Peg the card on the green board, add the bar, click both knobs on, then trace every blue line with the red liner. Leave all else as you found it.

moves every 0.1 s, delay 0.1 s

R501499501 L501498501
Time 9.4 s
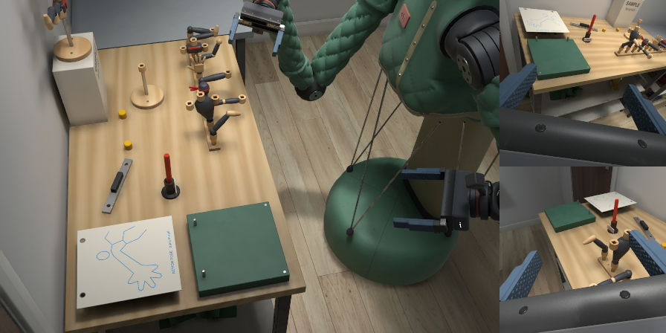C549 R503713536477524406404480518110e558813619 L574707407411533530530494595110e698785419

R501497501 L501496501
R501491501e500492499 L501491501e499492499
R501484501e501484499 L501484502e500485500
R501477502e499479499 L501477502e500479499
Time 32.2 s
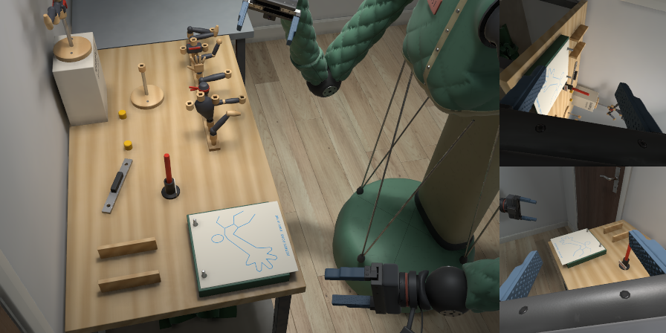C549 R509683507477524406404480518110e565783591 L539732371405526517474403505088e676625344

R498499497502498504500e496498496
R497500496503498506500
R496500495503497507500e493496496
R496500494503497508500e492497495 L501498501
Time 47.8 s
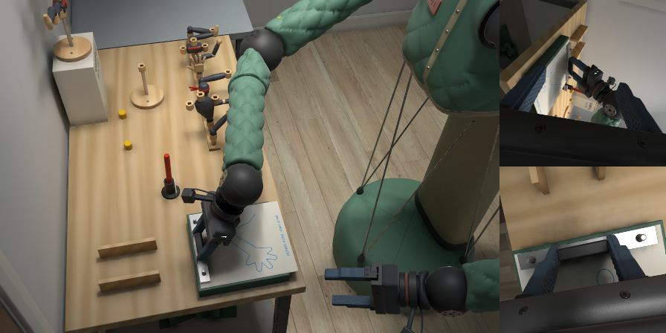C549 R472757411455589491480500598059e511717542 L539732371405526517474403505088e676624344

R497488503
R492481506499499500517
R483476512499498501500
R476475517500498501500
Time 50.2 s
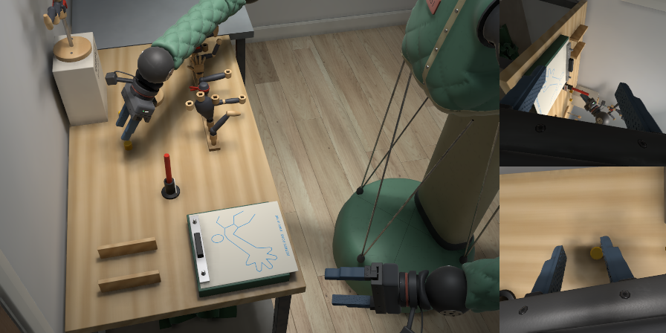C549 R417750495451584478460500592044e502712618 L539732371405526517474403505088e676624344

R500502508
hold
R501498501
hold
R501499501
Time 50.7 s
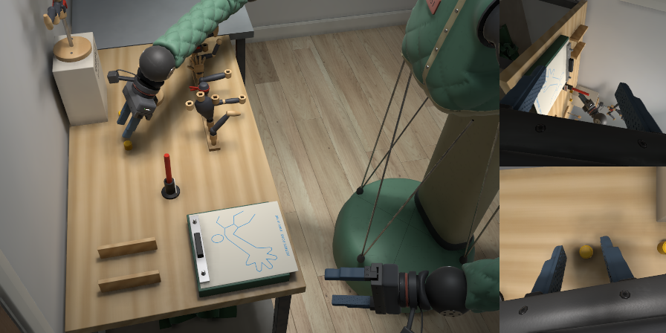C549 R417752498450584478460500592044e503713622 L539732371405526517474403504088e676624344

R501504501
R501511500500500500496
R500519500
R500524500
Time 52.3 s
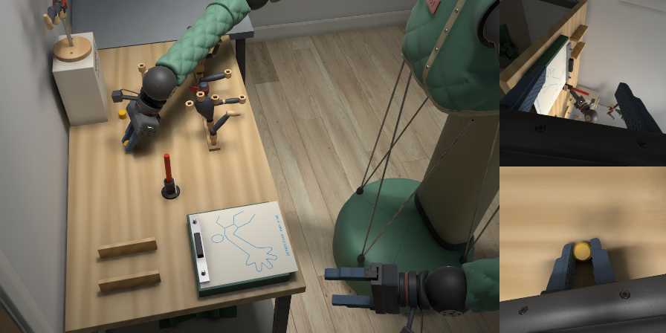C549 R417767497450584479460500592021e505719620 L539732371405526517474403505088e676624344

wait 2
R501493500
R501487497
R502479491
R503474483499499500500
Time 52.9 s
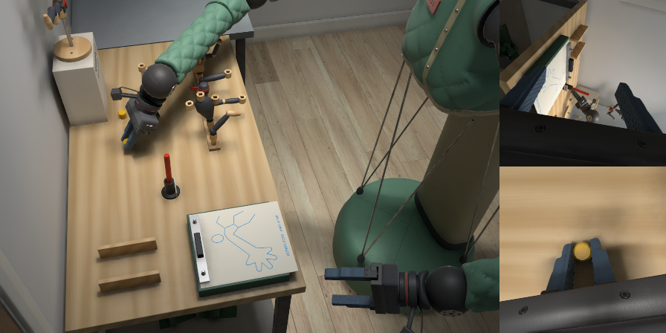C549 R417762495450584478460500592021e504717619 L539732371405526517474403505088e676624344

R503470473499498500500
R505467464500498500500
R507468458500498500500
R509471456500497500500
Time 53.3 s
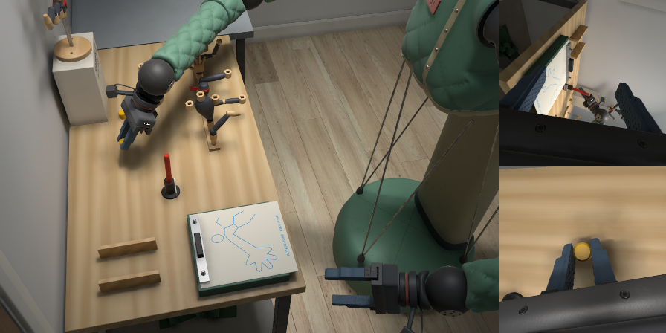C549 R418749480451584477457500590021e500712608 L539732371405526517474403504088e676624344

R510475455500497500500
R512476454500497500500
R515480454500497500500
R517483454
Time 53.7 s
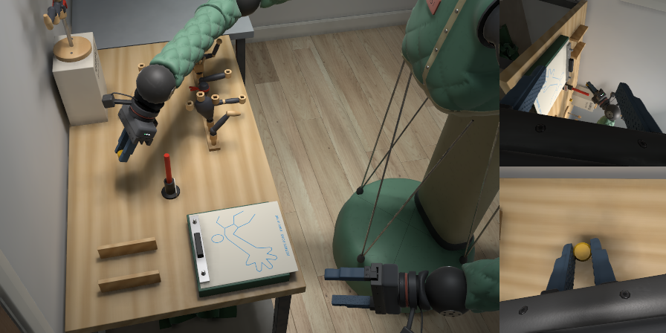C549 R422741463452584475454500589021e497708595 L539732371405526517474403504088e676624344

R520487452499497500500
R522491453499497500500
R525494453500497500500
R526498455500498501500
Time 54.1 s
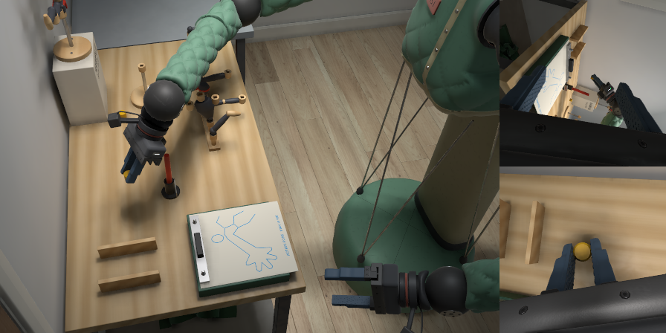C549 R432737439454584473450500586021e497705574 L539732371405526517474403504088e676624344

R528502457500497501500
R531505458499497500500
R532506460499498500500
R535508461500497500500
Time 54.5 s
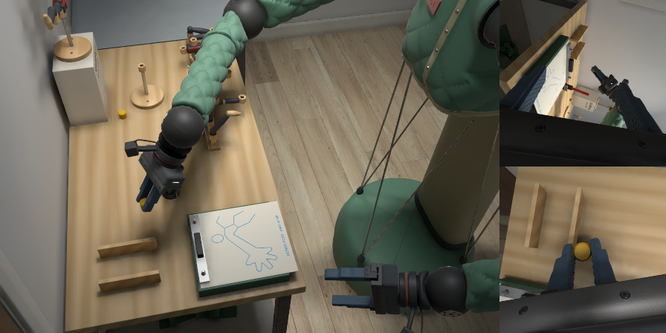C549 R445739420454584471447500584021e500706559 L539732371405526517474403505088e676624344

R536510463500497500500
R537511465500497500500
R539512466
R539513468499498500500
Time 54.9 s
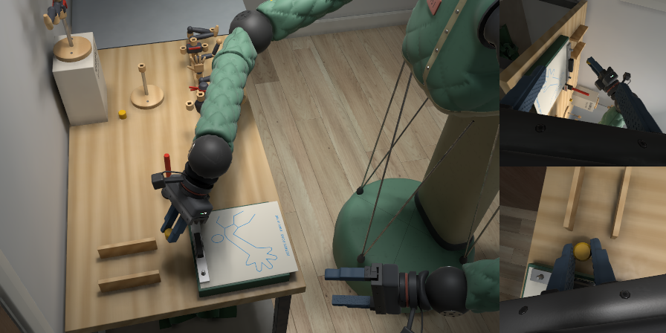C549 R461745404456584469443500582021e505709546 L539732371405526517474403505088e676624344

R535513473499497500500
R529510479
R522507485500499500500
R514504492500499500500
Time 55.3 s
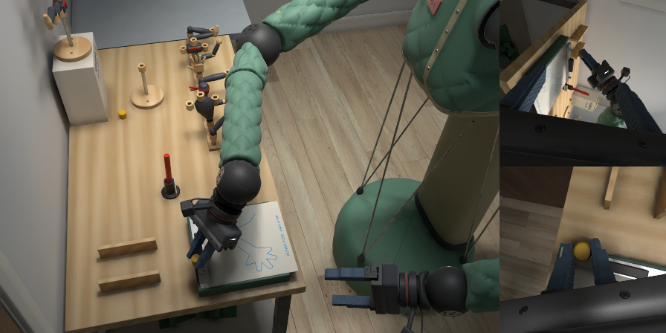C549 R473750394456584468441500581021e509711539 L539732371405526517474403505088e676624344

R508501496
hold
hold
hold
R500500502
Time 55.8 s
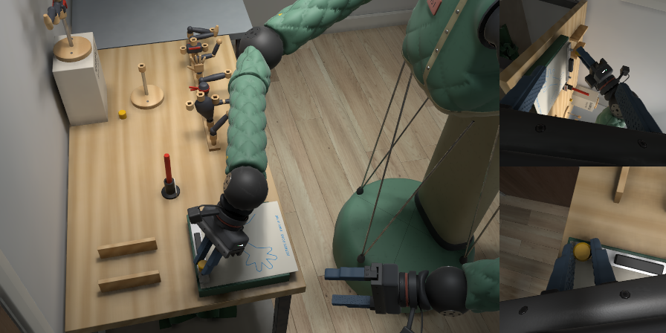C549 R475751393457584467440501580021e510712537 L539732371405526517474403505088e676624344

R500502502
R501505502
R501506501
R501506501
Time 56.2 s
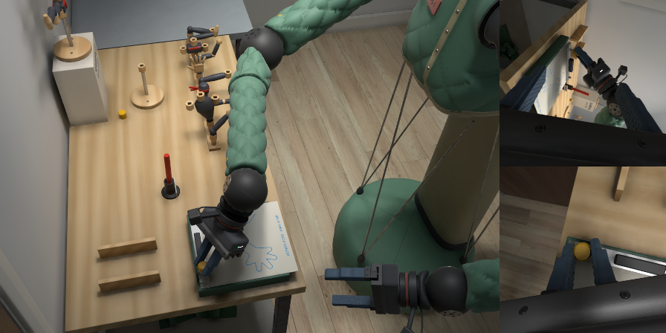C549 R475754393457584467440501580021e511713537 L539732371405526517474403505088e676624344

R501506501
R501507501
R501508501
R501508501
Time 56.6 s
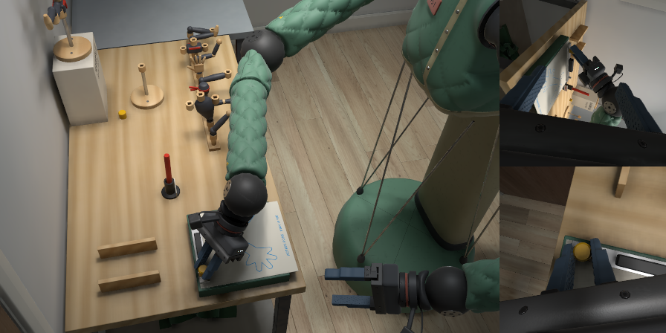C549 R475757393457584467440500580021e511715537 L539732371405526517474403505088e676624344

R501511502
R501512502501500499500
hold
R501509501
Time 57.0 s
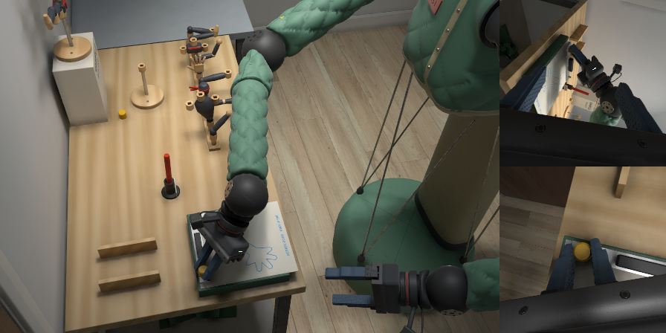C549 R475757393456583467440500580021e512715537 L539732371405526517474403505088e676624344

R501505501
R501502501
R501499501
R501498502
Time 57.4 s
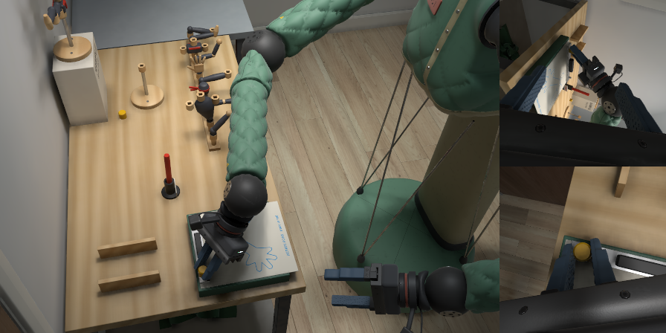C549 R475757393456584468441500580021e512715537 L539732371405526517474403504088e676624344

hold
hold
hold
hold
R501497501500500500510
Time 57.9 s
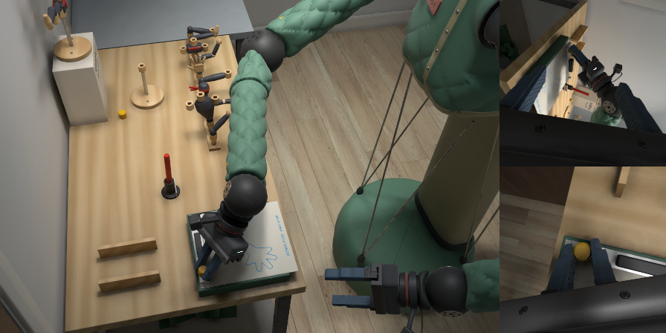C549 R475757393457584468440500580021e512715537 L539732371405526517474403505088e676624344

R501495501500500500506
R499490504500500500521
R495484508500501500500
R487480514500503500514
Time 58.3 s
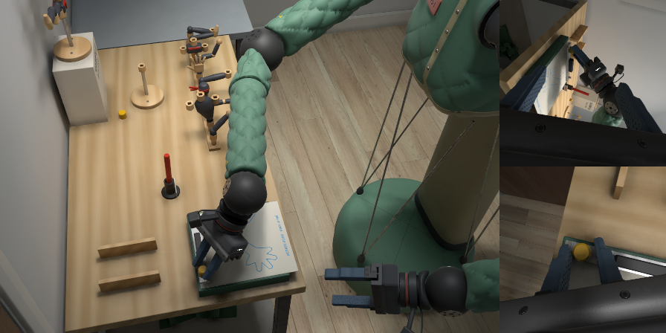C549 R474755393457584468441500580028e511714537 L539732371405526517474403505088e676624344

R477474524500505500500
R466473536500507500500
R466480539500508500500
R464482540500508500500
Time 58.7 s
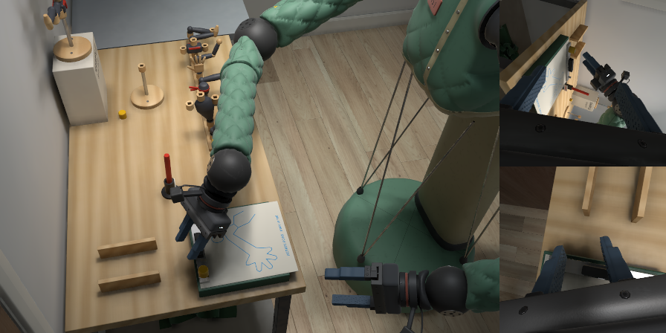C549 R462745406454584472448501586043e505710547 L539732371405526517474403505088e676624344

R464484541501509500500
R466486543501509500500e493498521
R467487544500508500500
R467489547500508500500
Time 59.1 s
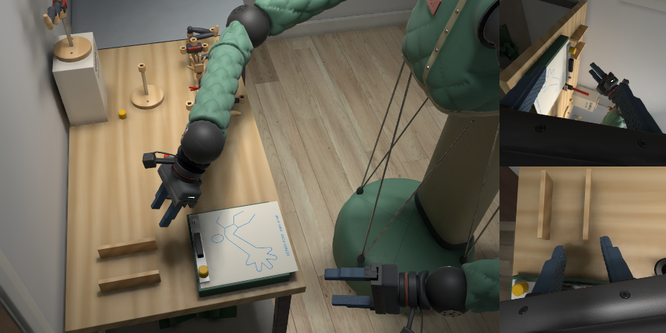C549 R449740422452585477458500591043e502708556 L539732371405526517474403504088e676624344

R469491547500508500500
R470492548500509501500
R471494549500509501500
R472496551500508500500
